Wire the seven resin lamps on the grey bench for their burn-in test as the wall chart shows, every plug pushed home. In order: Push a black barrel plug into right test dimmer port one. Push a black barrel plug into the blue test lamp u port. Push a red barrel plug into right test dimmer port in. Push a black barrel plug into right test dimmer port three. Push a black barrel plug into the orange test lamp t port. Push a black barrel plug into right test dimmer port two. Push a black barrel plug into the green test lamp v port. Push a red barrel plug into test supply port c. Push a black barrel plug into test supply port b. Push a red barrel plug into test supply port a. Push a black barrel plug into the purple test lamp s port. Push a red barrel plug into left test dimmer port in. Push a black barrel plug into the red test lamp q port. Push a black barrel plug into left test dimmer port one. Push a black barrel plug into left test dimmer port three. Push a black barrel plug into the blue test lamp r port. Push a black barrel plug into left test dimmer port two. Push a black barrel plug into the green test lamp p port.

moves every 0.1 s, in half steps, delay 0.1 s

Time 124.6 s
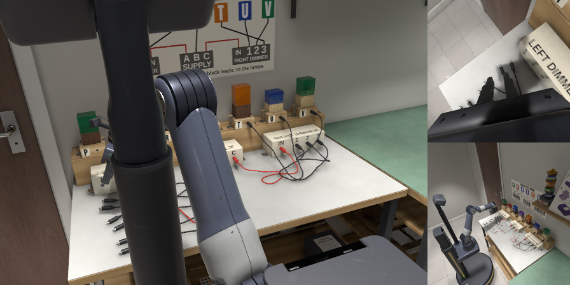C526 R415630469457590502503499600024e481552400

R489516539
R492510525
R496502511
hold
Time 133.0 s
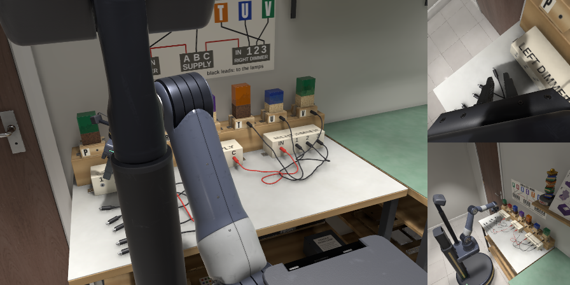C526 R415630470458591501500499600024e481552400

R493520483500484500500
R499508491
hold
hold
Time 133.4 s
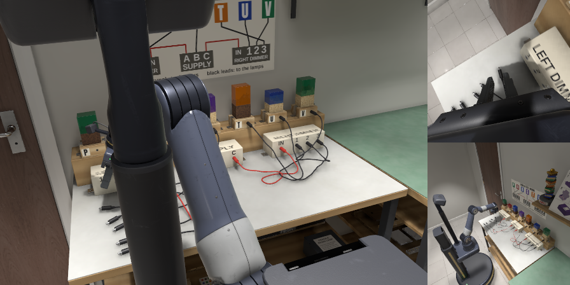C526 R413633467458591498493499600024e480553401

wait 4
R502498501
hold
hold
R503498499
R503502499
R501516498
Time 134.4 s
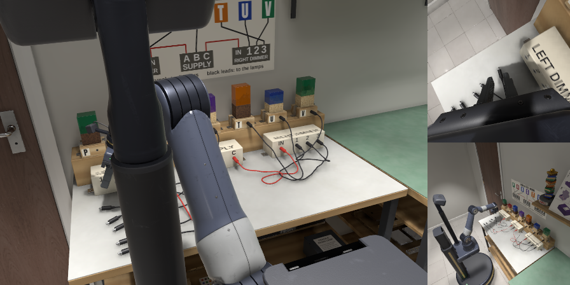C526 R413633467458591498493499600024e480553401

R496532499499498502500
R492550497
R491560497
R491560497
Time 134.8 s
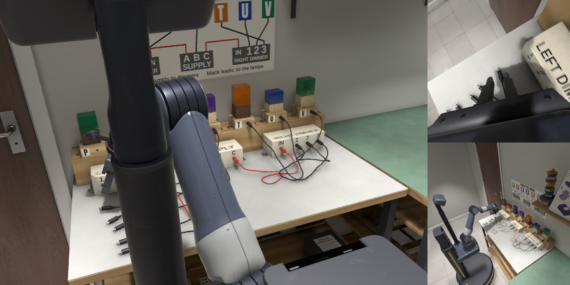C526 R412642467458591497492499600024e478556404

R495552496
R499536497
R501524498500500500476
R503512499
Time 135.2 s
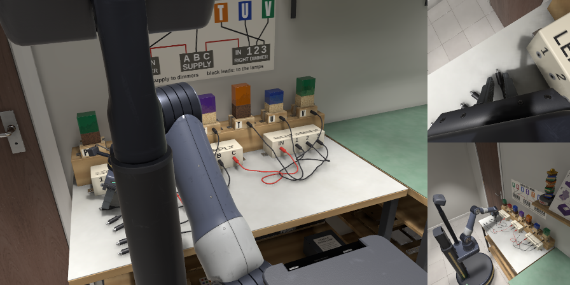C526 R411652467458590497492499600023e476559407

hold
hold
R503494499
R500476500500502500500
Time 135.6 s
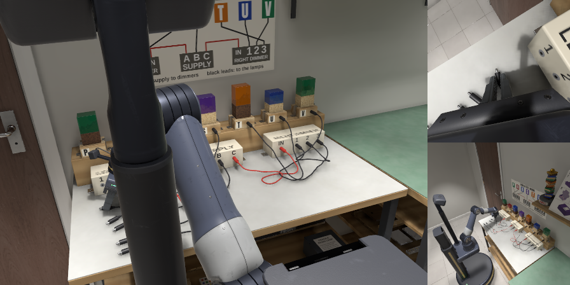C526 R411653467458590497492499600011e476559407

R500452500500506500500
R502436501500524500500
R504432501500542500500
R501444503500556500500
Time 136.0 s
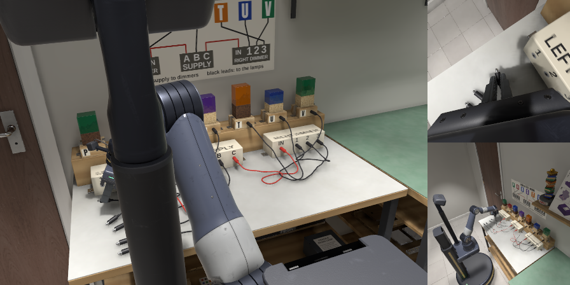C526 R411643467457590503505499600011e479554401

R500462506500564500500
R499480508500566500500
R497490508500568500500
R498498506499566502500
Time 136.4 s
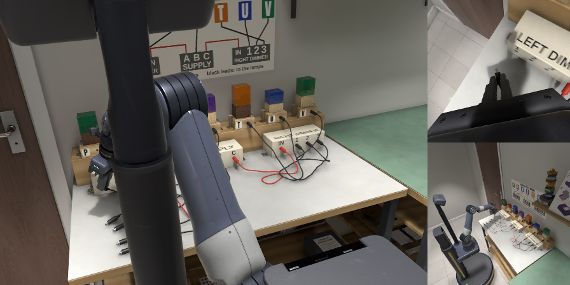C526 R411636469463591521550500587011e479550394

R498502506499566502500
R497508509500566500500
R494518513500564500500
R489530526500552500500
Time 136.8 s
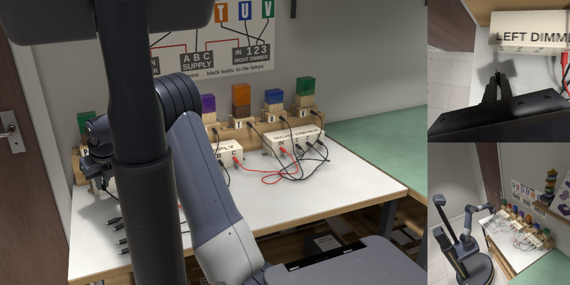C526 R409637471477590536585500553011e474551393

R487536538500536500500
R488532536500518500500
R492522529
R497510516
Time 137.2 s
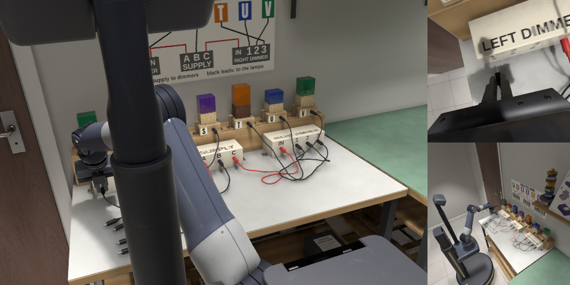C526 R406645478486591540595500532011e468558399

hold
hold
hold
R499498510502502501500
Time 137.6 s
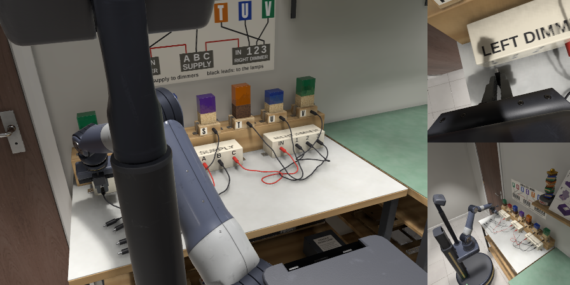C526 R406646479486590540595500533011e467558400

R497498520
R496500524
R495498521
R495498521
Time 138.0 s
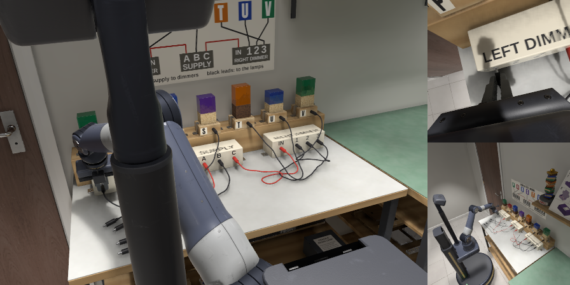C526 R405646483486590540595500532011e466561402

R494498523
R495498521
hold
R501498504
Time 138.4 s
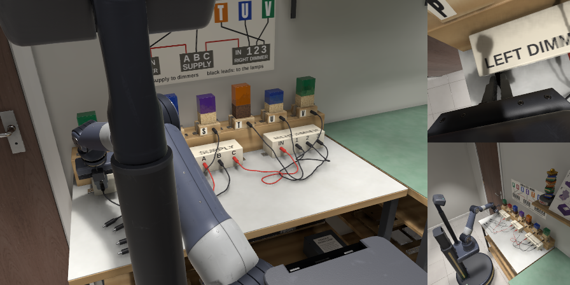C526 R404646485487591539595500532011e465563404

R503498497
hold
R505498497
hold
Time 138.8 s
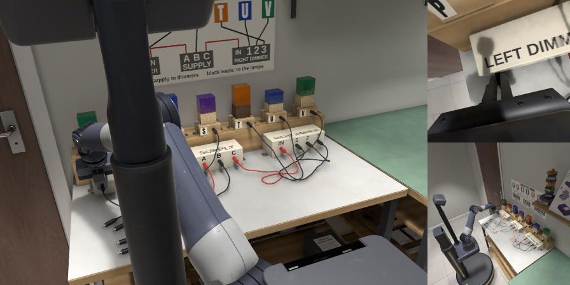C526 R404646485486590541595500532011e466561403

hold
R505498497500502500513
hold
hold
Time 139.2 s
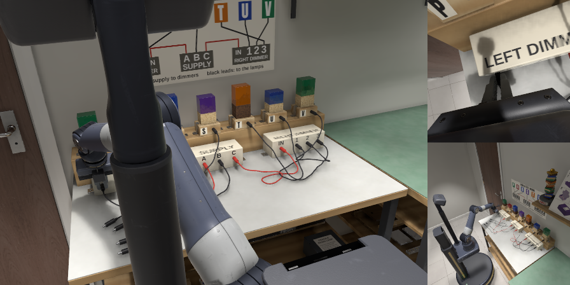C526 R404646484486590541595501531017e466561403

hold
R503496499
R504480493500498500500
R507462485500496500500
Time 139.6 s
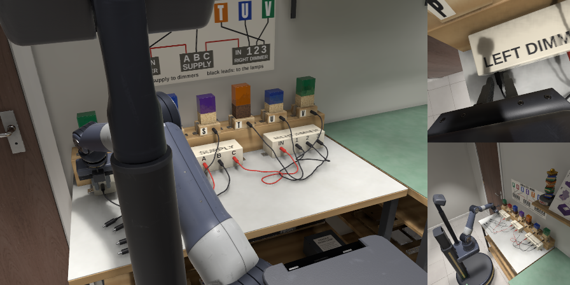C526 R405645484486590541595500531024e466561402

R513456473500480500500
R521462463500458500500
R527474458500440500500
R528484455500430500500
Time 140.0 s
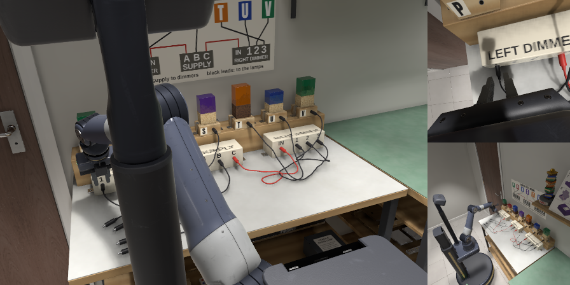C526 R408637478478590537586500551024e474553396

R527490456500426500500
R525492458500424500500
R522494459500424500500
R522494459500424500500
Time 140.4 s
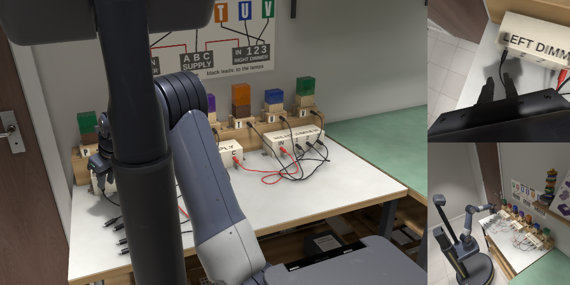C526 R413635469462590521546499589024e482549394

R522496459500424500500
R520494458500426500500
R520494458501426498500
R519494458501424498500
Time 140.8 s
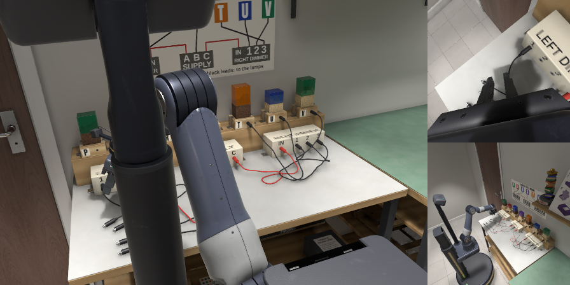C526 R417635460457590498492499600024e484549396

R515494463500430500500
R513494467500440500500
R510496476500456500500
R508496484500472500500
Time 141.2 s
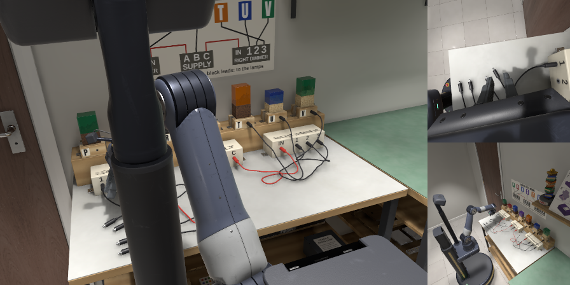C526 R420634452464591478446498584024e483551398

R505498491500486500500
hold
hold
R500498500500500500500
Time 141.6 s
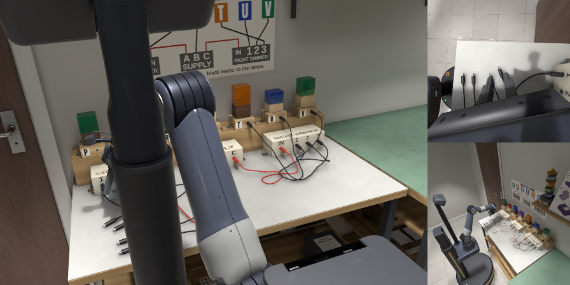C526 R421633451466591475438498579024e482551398

hold
R503500499
R499512496500498500500
R496528494500494500500
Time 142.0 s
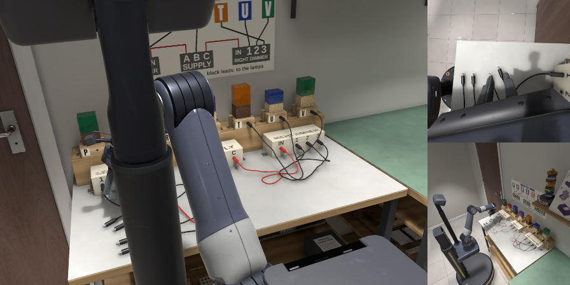C526 R421634451466591475438498578024e482551399

R492546493500490500500
R490558492500488500500
R490560492500488500500
R494554494500492500500
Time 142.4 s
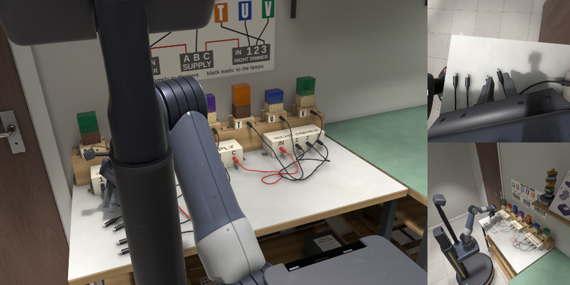C526 R418646449469591472431499573024e478555403

R499542497500496500500
R501528498500498500476
R503514499
hold
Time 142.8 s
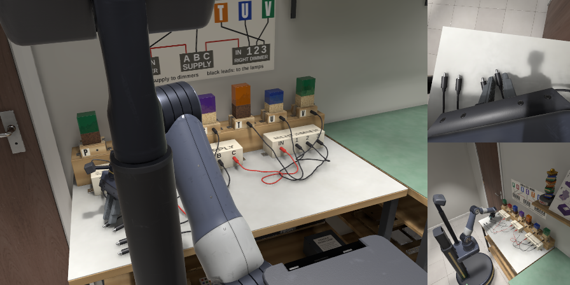C526 R418653449470591471430499571012e476558405

hold
R502498501
R502480501500502500500
R502456501500504500500
R506434506500516500500
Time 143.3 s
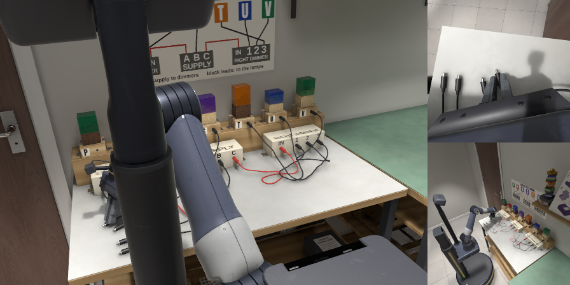C526 R418651449469591471431499572011e477556404

R512422515500532500500
R518418523500548500500
R522418529500560500500
R521436530500564500500
